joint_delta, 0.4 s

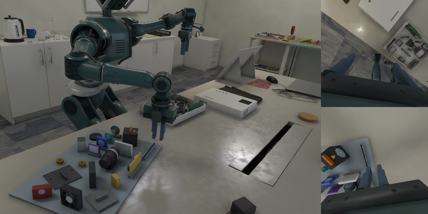R joints 76 69 -79 81 -94 87 -76, 472 -471 101, -1 1 -100, 100 -5 -1, 18. L joints 107 56 -85 111 106 -104 57, 404 243 284, 0 0 -100, 0 -100 0, 110. Torso joints 332. Base. Camera 686 -1281 578, -23 89 -40, 96 28 7

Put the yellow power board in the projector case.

R500501500501500500500500 L500500500500500500501500 B482451497
